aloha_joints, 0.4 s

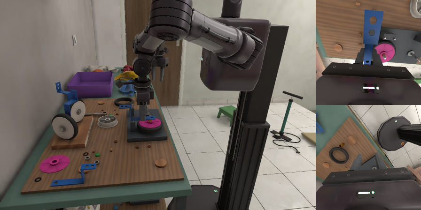R joints 130 69 -123 137 -83 12 92, 335 -261 184, 0 0 -100, -89 45 0, 41. L joints 114 35 -118 121 -68 10 1, 395 126 137, 0 0 -100, 15 -99 0, 24. Torso joints 764. Base. Camera 343 912 531, -1 -92 -40, -100 0 2
[1.995, 0.605, -2.065, 2.104, -1.192, 0.178, 0.023, 0.22, 2.267, 1.204, -2.149, 2.394, -1.452, 0.216, 1.598, 0.37, 0.764, 0.000, 0.000, 0.000]

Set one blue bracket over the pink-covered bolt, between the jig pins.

[1.948, 0.446, -2.005, 2.008, -1.193, 0.199, 0.094, 0.00, 2.267, 1.203, -2.149, 2.394, -1.452, 0.216, 1.598, 0.37, 0.764, 0.000, 0.000, 0.000]
